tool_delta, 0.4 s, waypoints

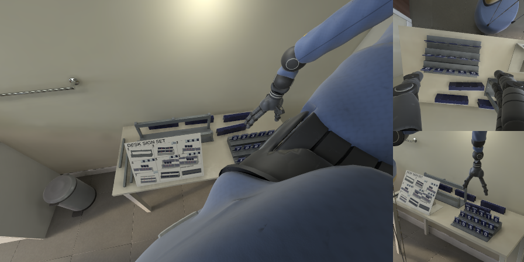R 371 646 571, 0 100 0, -98 0 -21, 152, tips 0 -92 177, 15 90 178, -15 90 178. Base. Head -41 52. Camera 955, 0 79 61, 100 0 0

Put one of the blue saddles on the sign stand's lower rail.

R489500513500500497480t500515499i500485499m500485499 B500500500 E501500
